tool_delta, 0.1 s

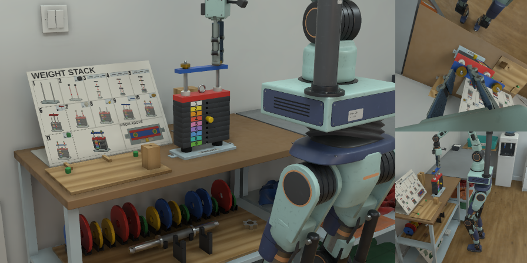R 62 214 1618, 0 100 1, -25 1 -97, 38. Base. Camera 502, 0 27 96, 100 0 0

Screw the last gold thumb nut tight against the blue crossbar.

R500501500500500449506 B500500500
